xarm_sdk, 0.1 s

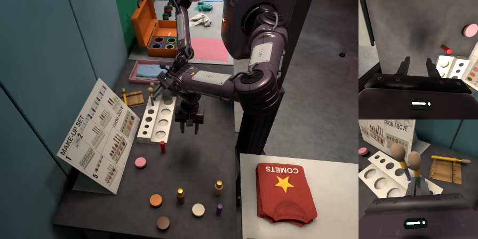R 464 -70 79, 74 34 -58, 41 -91 0, 12. L 333 265 161, 0 0 -100, 97 -26 0, 44. Base. Camera 442 918 963, -7 -67 -74, -99 14 -3
right.set_servo_cartesian([464.3, -69.8, 79.1, -179.6, -54.9, 24.2])
right.set_gripper_position(91)
left.set_servo_cartesian([332.7, 264.8, 161.3, 179.8, -0.2, 75.1])
left.set_gripper_position(339)
base.move(0.0, 0.0, 0.0)

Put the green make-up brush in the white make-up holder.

right.set_servo_cartesian([464.3, -69.6, 76.5, -179.6, -54.9, 24.2])
right.set_gripper_position(66)
left.set_servo_cartesian([332.8, 264.7, 161.2, 179.8, -0.2, 75.1])
base.move(-0.1, 0.1, 0.0)
